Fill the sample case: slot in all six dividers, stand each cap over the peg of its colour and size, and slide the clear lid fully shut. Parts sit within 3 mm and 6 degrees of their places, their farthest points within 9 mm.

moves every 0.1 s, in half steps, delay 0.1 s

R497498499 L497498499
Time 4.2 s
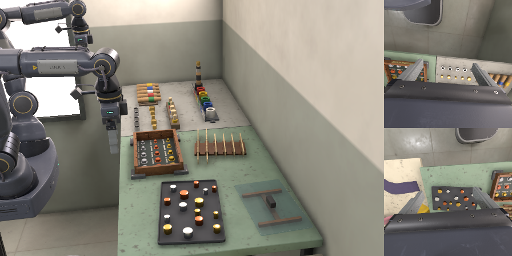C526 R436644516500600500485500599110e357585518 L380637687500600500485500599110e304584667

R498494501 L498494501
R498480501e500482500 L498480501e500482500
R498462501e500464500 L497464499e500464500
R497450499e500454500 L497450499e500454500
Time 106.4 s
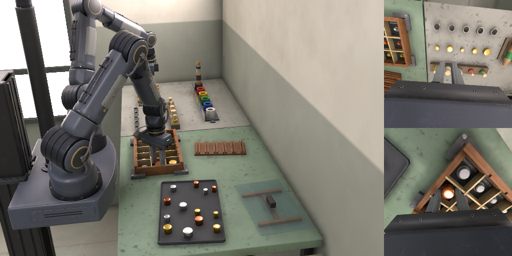C526 R458710599500600500421500562032e446587555 L445674703500600500488500599014e396574657

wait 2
R499486498
R499472498
R499458498
R499448496
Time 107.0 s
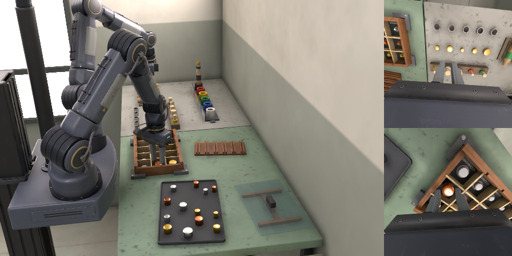C526 R458705599500600500421500562032e444585552 L445674703500600500488500599014e396574657

R499444487
R504448473
R515462440
R524476413
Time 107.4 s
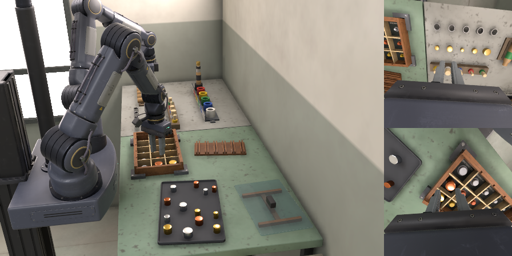C526 R459696595500600500421500562032e442580546 L445674703500600500488500599014e396574657

R527490395
R527498393
R528502390
R530502390
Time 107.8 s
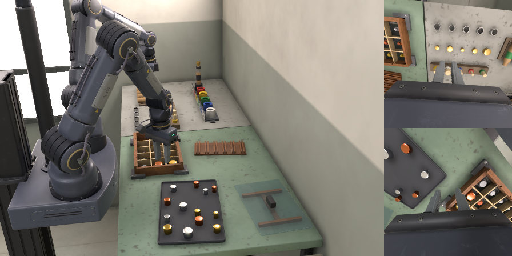C526 R465694574500600500421500562032e442576531 L445674703500600500488500599014e396574657

R530502390
R529502392
R529502388
R527502388
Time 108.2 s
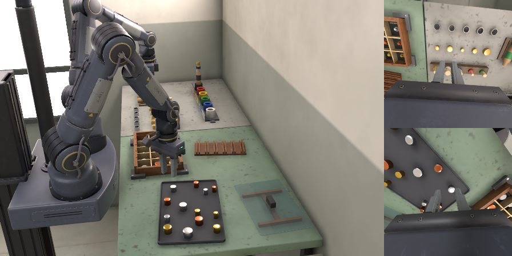C526 R471695551500600500421500562032e442574515 L445674703500600500488500599014e396574657

R529502388
R528502390
R530502390
R530506390
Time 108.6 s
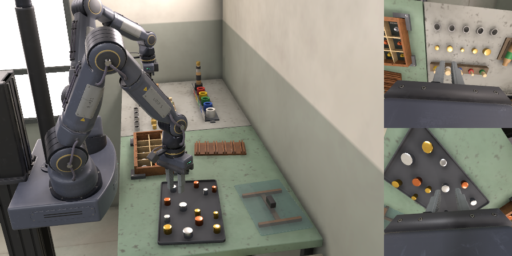C526 R478695525500600500421500562032e439574499 L445674703500600500488500599014e396574657

R527514395
R526524397
R520536415
R515542438
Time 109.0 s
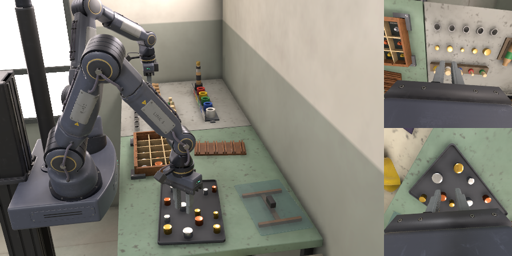C526 R483699506500600500421500562032e439576493 L445673703500600500488500599014e396574657

R508538467
R503530486
R499516498
hold
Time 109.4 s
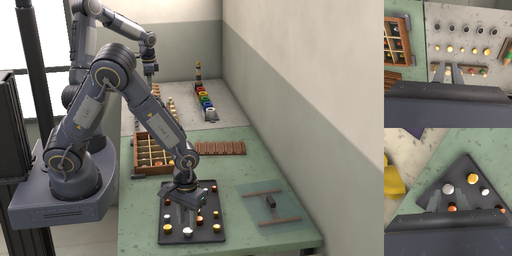C526 R485707500500600500421500562032e446581490 L445673703500600500488500599014e396574657

hold
hold
R500498500500500500508
hold
hold
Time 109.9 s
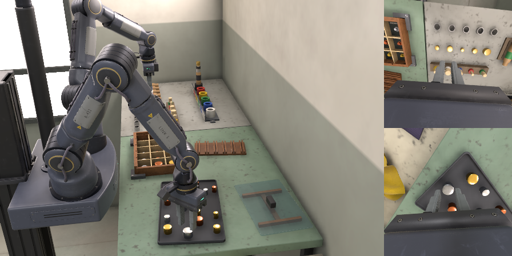C526 R485707500500600500421500562036e446581490 L445673703500600500488500599014e396574657

hold
R497506499
R497518499
R497526499
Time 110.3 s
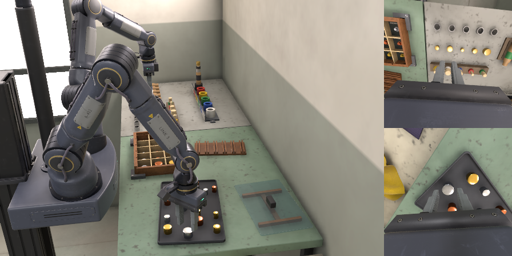C526 R485709500500600500421500562040e447582490 L445673703500600500488500599014e396574657

R497528499
R497520499
hold
hold
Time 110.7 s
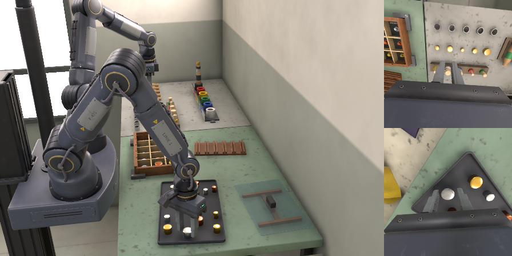C526 R485713500500600500421500562040e450585491 L445674703500600500488500599014e396574657

hold
R499498498500500500460
hold
hold
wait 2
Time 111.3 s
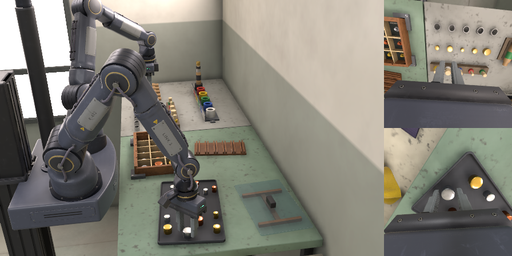C526 R485713500500600500421500562030e450585491 L445673703500600500488500599014e396574657

hold
R498492501
R498476501
R497456503
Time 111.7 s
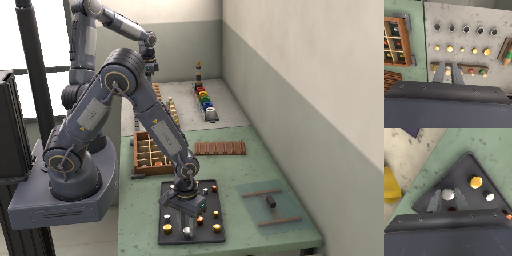C526 R485711500500600500421500562029e449583491 L445674703500600500488500599014e396574657

R494440507
R485438527
R472452560
R463468587500500500500
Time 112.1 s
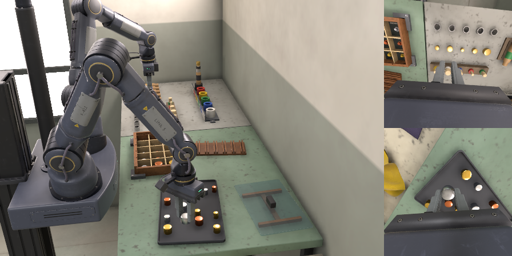C526 R483700504500600500421500562029e441578491 L445673703500600500488500599014e396574657

R458480600
R453488604
R453496604
R453498604
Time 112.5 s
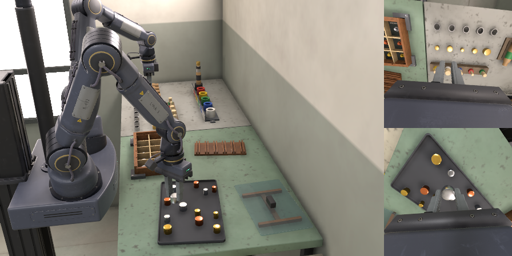C526 R473697528500600499421501562029e438573501 L445674703500600500488500599014e396574657

R454498606
R454498602
R453500604
R453500604
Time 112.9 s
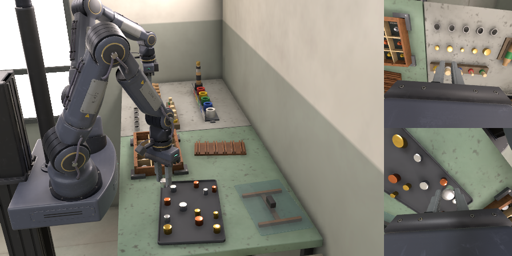C526 R464697550500600499421501562029e439573515 L445674703500600500488500599014e396574657

R457498603
R455498606
R455498604
R453498604
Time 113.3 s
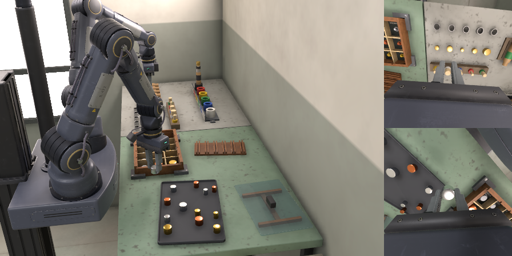C526 R455697572500600499421501562029e439574531 L445674703500600500488500599014e396574657

R454500602
R457506594
R463512581
R474516555
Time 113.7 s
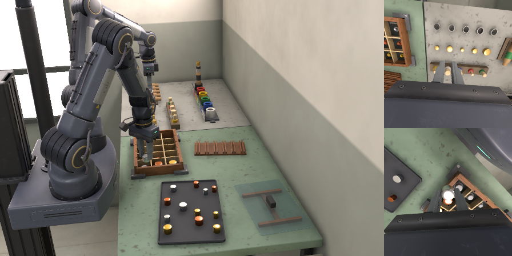C526 R446698592500600499421501562029e437577546 L445674703500600500488500599014e396574657

R485518532
R492516514
R497508503
hold
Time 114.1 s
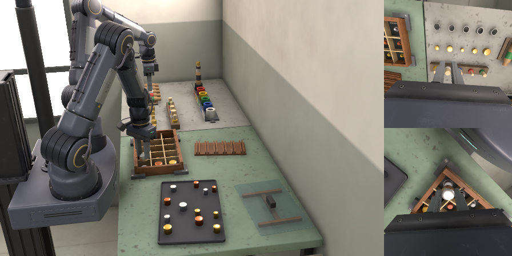C526 R444701597500600500421500562029e437579551 L445674703500600500488500599014e396574657

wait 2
R499500496
R499504498
R499508498
R499510498
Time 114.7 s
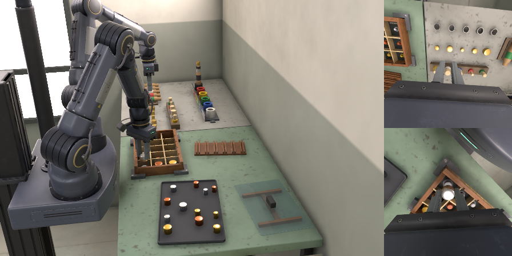C526 R445702597500600500421500562029e437580551 L445674703500600500488500599014e396574657

R499510496
R499510496
R497510499
R497510499
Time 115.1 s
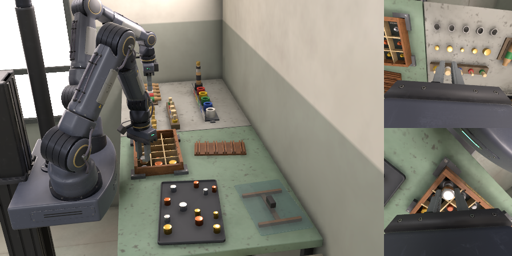C526 R445704597500600500421500562029e437581554 L445674703500600500488500599014e396574657

R499510498
R499508496
R499510498
R497510499
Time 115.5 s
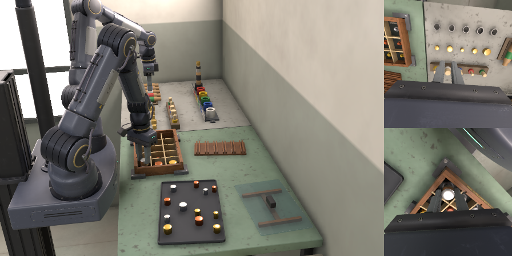C526 R445707597500600500421500562029e438582555 L445674703500600500488500599014e396574657

R497510499
R497508499
R499510496
R499510498
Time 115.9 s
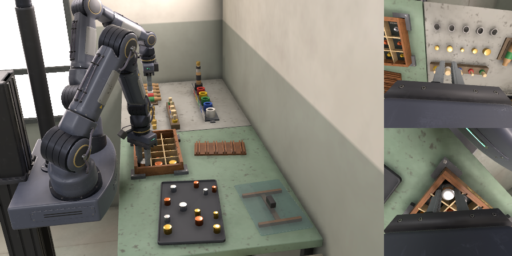C526 R444709597500600500421500562029e438583556 L445674703500600500488500599014e396574657

R499510498
R499508498
R499506498
hold
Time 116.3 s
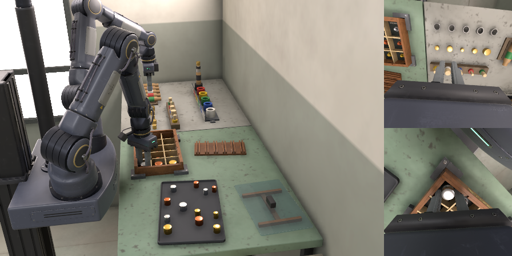C526 R445711597500600500421500562029e439585558 L445674703500600500488500599014e396574657

hold
R499500498500500500510
R499500498500500500503
hold
R499496498
R499492498
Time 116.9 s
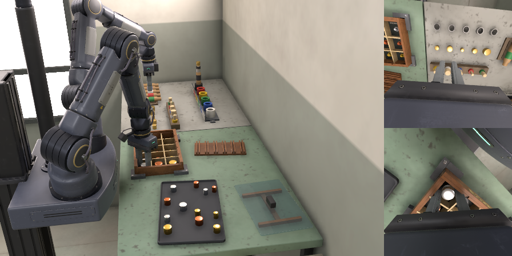C526 R445711597500600500421500562032e439585558 L445674703500600500488500599014e396574657

R497492499
R497494499
hold
hold
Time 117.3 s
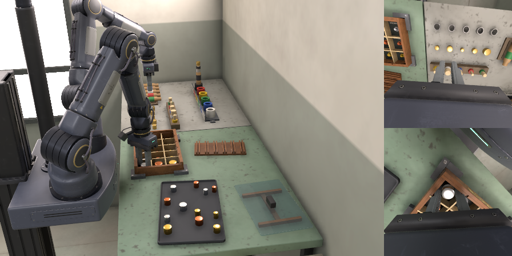C526 R445710597500600499421500562032e439584558 L445674703500600500488500599014e396574657

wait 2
R499486498502500499500
R499472498
R497454499
R498444494
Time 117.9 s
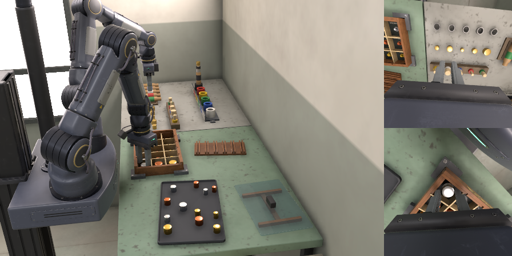C526 R445708597500600500421500562032e438583556 L445674703500600500488500599014e396574657

R502442484
R508448467
R516464436
R524480407
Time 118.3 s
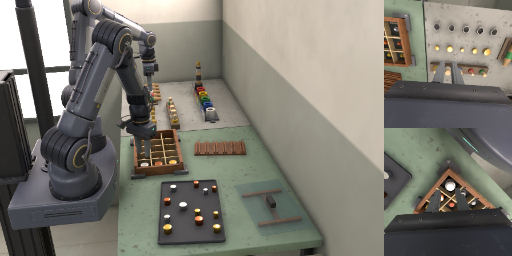C526 R446695593500600500421500562032e436575542 L445674703500600500488500599014e396574657

R528492390
R529498383
R530502385
R530504385
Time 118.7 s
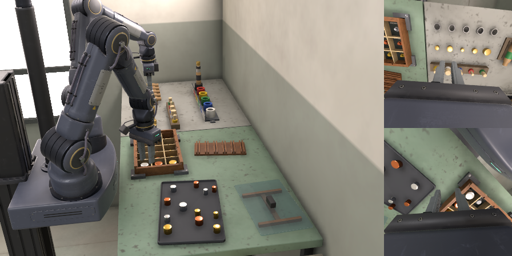C526 R451694573500600501421500562032e436572529 L445674703500600500488500599014e396574657

R530502385
R528502386
R529502383
R530502385
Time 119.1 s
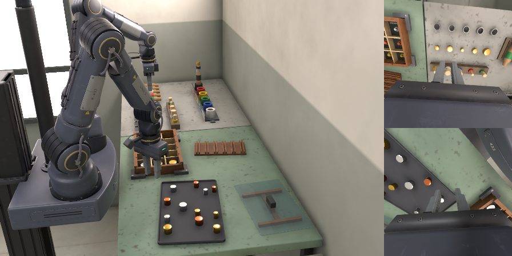C526 R458695547500600501421500562032e434570509 L445674703500600500488500599014e396574657

R530504385
R529506388
R529512388
R530522390
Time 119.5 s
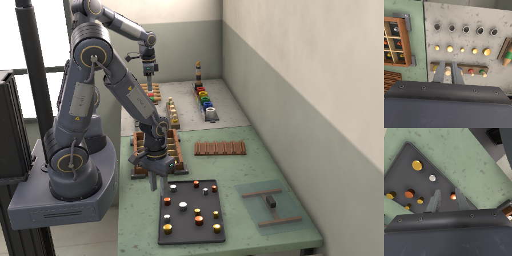C526 R465696523500600501421499562032e431571497 L445674703500600500488500599014e396574657

R524536409
R518544435
R510540464
R502530484
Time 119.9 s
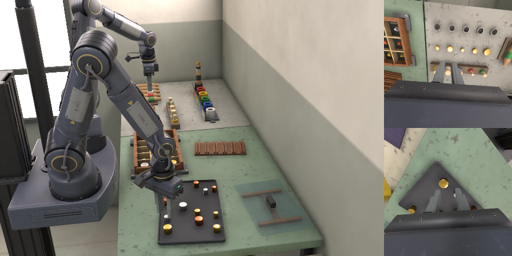C526 R469702507500600501421499562032e436575493 L445673703500600500488500599014e396574657

R500516494
R499506498
hold
hold
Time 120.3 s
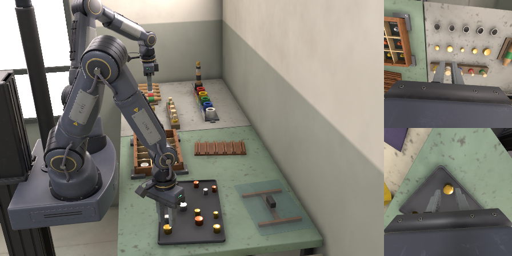C526 R470707505500600500421500562032e440577493 L445673703500600500488500599014e396574657

R498512501500500500505
R498524501
R498528501
R497524499
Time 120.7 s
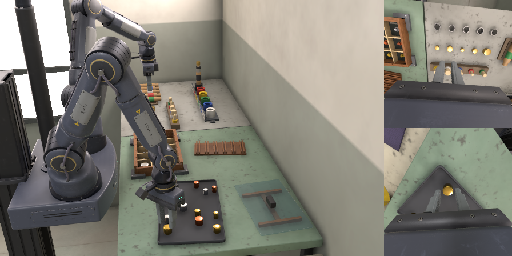C526 R470709505500600500421500562032e443578493 L445673703500600500488500599014e396574657

R497514499
hold
hold
hold
hold
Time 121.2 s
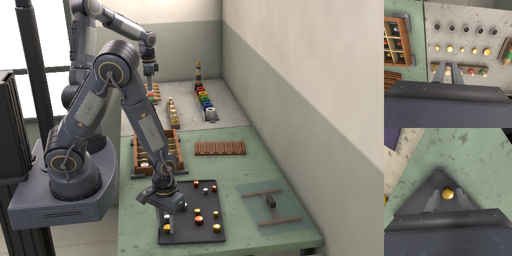C526 R470713505500600500421500562037e446580495 L445673703500600500488500599014e396574657

hold
R499500498499500498463
hold
R497500499500500500500
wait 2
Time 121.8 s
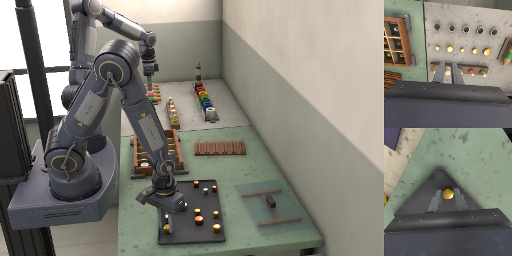C526 R470713505500600500421500562025e446580495 L445674703500600500488500599014e396574657

hold
R499490498
R499474498
R499454503
R496440512
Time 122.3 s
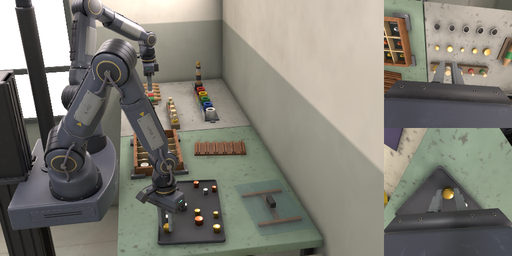C526 R470709505500600500421500562025e441577493 L445674703500600500488500599014e396574657

R497440536
R497452570
R500468599
R500480614
